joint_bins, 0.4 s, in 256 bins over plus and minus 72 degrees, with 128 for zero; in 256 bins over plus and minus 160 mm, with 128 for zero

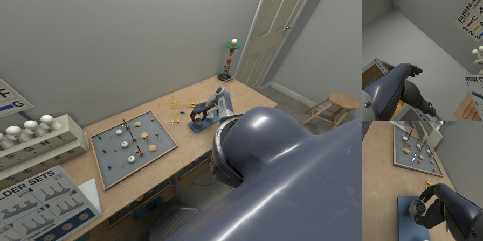R joints 67 45 -23 48 54 -94 -94, 420 -527 70, 1 2 -100, 70 71 2, 42, tips 15 19 124, 24 75 126, 6 75 125, -10 40 67, -21 39 60. L joints 82 28 -73 134 -39 -82 34, 398 457 393, 34 71 -62, -45 -46 -77, 96, tips 15 12 123, 21 -106 124, 4 -106 125, -13 -107 122, -28 -104 102. Torso joints 609. Base. Head -43 49. Camera 89 -54 717, 47 -45 -76, -69 -73 0

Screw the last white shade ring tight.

132 108 133 155 115 146 166 110 128 128 128 128 128 128 128 128 128 128 128 128 128 128 128 128 128 128 128 128 128 128 255 128 128 128 128 128 128 128 128 128 128 128 128 128 128 128 128 128 128 128 128 128
